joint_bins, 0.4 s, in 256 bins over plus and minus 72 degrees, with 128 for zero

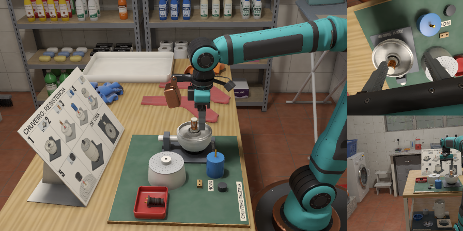R joints -6 -16 112 0 84 10, 487 42 170, 0 0 -100, 7 100 0, 74. Camera 564 1036 805, 1 -85 -53, -100 1 -3

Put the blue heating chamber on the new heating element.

113 126 135 128 124 143 171
